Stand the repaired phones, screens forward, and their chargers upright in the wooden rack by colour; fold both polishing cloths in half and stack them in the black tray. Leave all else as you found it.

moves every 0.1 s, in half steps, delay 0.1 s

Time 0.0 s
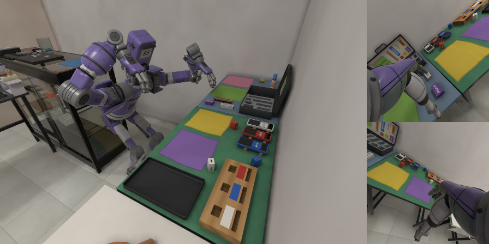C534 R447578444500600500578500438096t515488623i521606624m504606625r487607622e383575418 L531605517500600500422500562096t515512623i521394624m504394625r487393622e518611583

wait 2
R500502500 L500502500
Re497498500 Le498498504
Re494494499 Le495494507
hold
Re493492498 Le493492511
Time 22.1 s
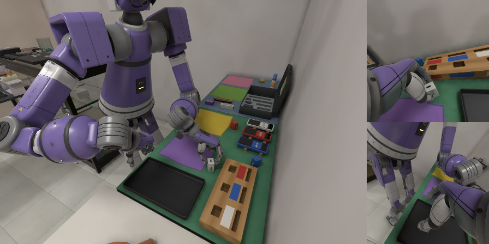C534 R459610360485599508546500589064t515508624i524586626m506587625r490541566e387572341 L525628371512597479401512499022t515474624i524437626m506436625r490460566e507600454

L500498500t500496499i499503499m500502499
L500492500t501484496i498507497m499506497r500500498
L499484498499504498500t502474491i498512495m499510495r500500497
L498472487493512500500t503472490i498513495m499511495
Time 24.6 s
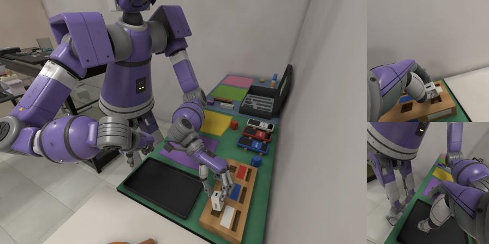C534 R459610360485599508546500589064t515508624i524586626m506587625r490541566e387572341 L523615325511585448413533536018t515471624i523438625m507438625r490458556e511591433

L499510498497500507500
L499510498498500504500
L500512500500500503500
L501510502
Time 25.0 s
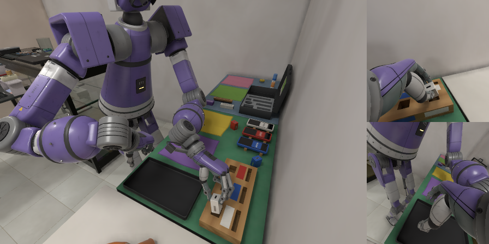C534 R459610360485599508546500589064t515508624i524586626m506587625r490541566e387572341 L522618324507584447411530535018t515471624i523438625m507438625r490458556e511591433

L499506506
L497504507
L500504503507500503500
L502504496515502507500
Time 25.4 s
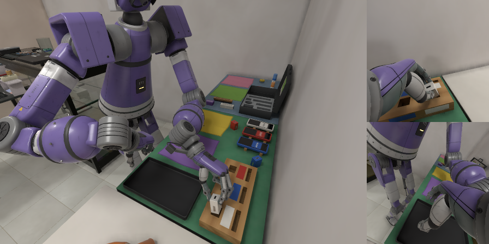C534 R459610360485599508546500589064t515508624i524586626m506587625r490541566e387572341 L522619325507585447411529535018t515471624i523439625m507438625r490458556e511592434

L503504490519502509500e513480473
L503504490519502509500e520474470
L503504490520502508500e525468467
L503504490519502509500e524464465
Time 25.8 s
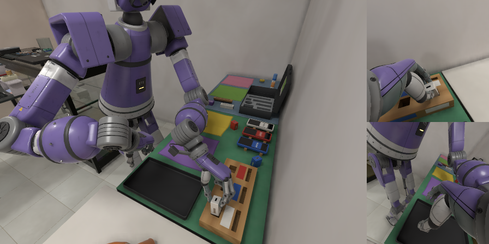C534 R459610360485599508546500589064t515508624i524586626m506587625r490541566e387572341 L523620324501591458410519540018t515471624i523438625m507438625r490458556e513588430

L503504490519502509500t505473490m498513494r500499500e523464466
L503504490519502509500e518464467
L504506492515500507500e513472473
L501508494510500503500e509480481
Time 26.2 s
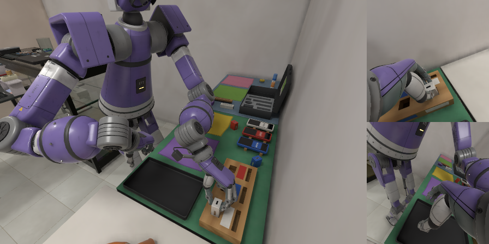C534 R459610360485599508546500589064t515508624i524586626m506587625r490541566e387572341 L523622322496596471410509543018t515471624i523438625m506438625r490457556e517581423

L500510497504500502500e507486490
L502510499e506490495
L500510500e506492498
L500510500e506494498
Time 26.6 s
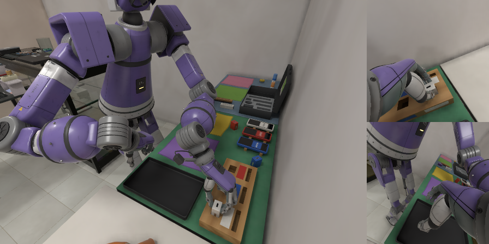C534 R459610360485599508546500589064t515508624i524586626m506587625r490541566e387572341 L523624322494596473410507543018t516472624i523438625m505438625r490457556e519578420

L500506500e503496498
Le502500499
hold
hold
Lt502479493i499510496m500509496
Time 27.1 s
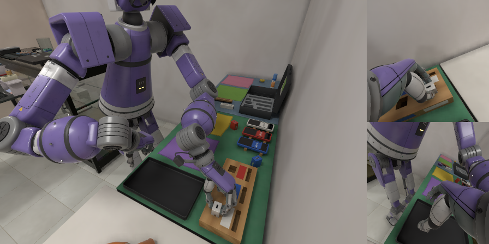C534 R459610360485599508546500589064t515508624i524586626m506587625r490541566e387572341 L523625322494596473410507543018t516472624i523438625m505438625r490457556e520577420

Lt501493498i500504499m500503499
Lt500501500i500499500m500499500
Lt500501500m500499500
Lt500501500i499498500m500498500
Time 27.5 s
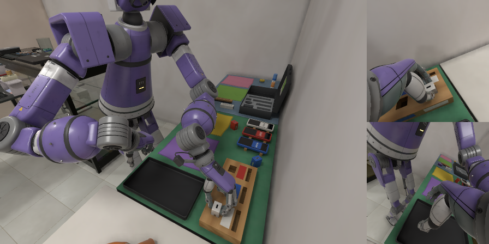C534 R459610360485599508546500589064t515508624i524586626m506587625r490541566e387572341 L523625322494596473410507543021t515473624i524437625m506437625r490457556e520577420

Lt500502500i500498500m500498500
Lt500505500i500493500m500494500r500501501
Lt500504500r500501505
Lt500502500m500495500r500503507
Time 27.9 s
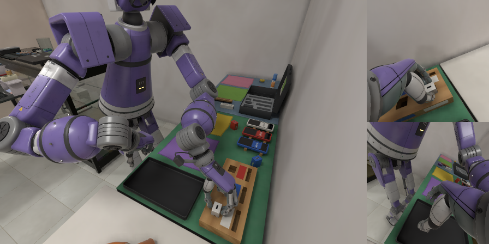C534 R459610360485599508546500589064t515508624i524586626m506587625r490541566e387572341 L523625322494596473410507543029t515477624i523432625m506433625r490457557e520577420

Lr500502507
Lr500501505
L501490502
L504478505t500503500i500497500m501497500e517488500
